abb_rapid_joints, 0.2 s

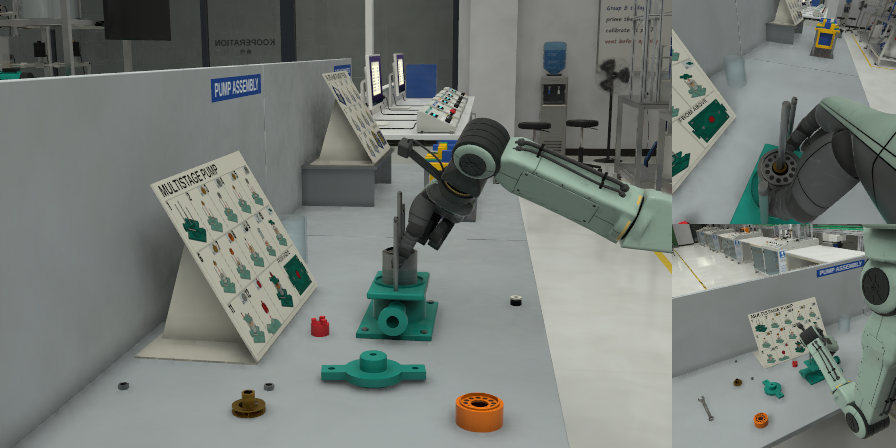R joints 4 1 113 -36 -84 92, 581 -153 119, 50 -2 -87, -4 -100 0, 34, tips 19 20 149, 19 92 150, 8 54 75, -13 52 67. Torso joints 746. Base. Camera 432 1219 448, 18 -96 -20, -98 -18 -1
MoveAbsJ [3.9,1.3,112.7,-36.3,-84.2,92.4], vmax, fine, tool0;
g_MoveTo 33.8;
Set_thumb [19.0,20.0,148.6];
Set_index [19.4,91.8,149.9];
Set_middle [8.1,54.0,75.4];
Set_ring [-13.4,52.2,67.5];
Set_torso [745.5];
Set_base [0.0,0.0,0.0];

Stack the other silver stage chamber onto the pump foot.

MoveAbsJ [3.9,1.4,112.7,-36.3,-84.2,92.4], vmax, fine, tool0;
g_MoveTo 34.8;
Set_thumb [18.9,18.9,148.6];
Set_index [19.3,92.7,149.9];
Set_middle [8.1,53.6,75.6];
Set_ring [-13.4,52.3,67.5];
Set_base [0.1,0.0,0.0];
